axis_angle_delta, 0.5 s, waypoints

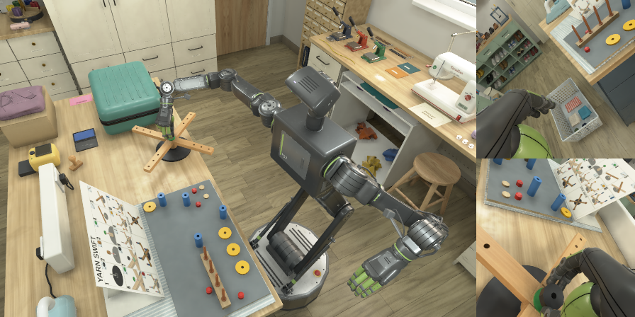R 379 -564 98, -2 4 -100, 69 72 2, 27, tips 15 25 124, 24 67 125, 6 67 125, -10 42 56, -22 41 51. L 200 474 206, 0 1 -100, -98 17 0, 96, tips 15 12 123, 21 -106 124, 4 -106 125, -13 -107 122, -28 -104 102. Base. Camera 752 596 1150, -38 -58 -72, -83 55 0

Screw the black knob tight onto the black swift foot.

right position: 0.0 0.0 0.0; rotation: -0.02 0.00 -1.00 42.5; gripper: 1.2; thumb: 0.2 1.9 -0.6; index: -0.2 -1.1 -0.3; middle: 0.0 -1.0 -0.4; ring: 0.0 0.0 0.0; little: 0.1 -0.1 0.1
left position: -0.1 0.0 0.0
base: 0.0 0.0 0.0
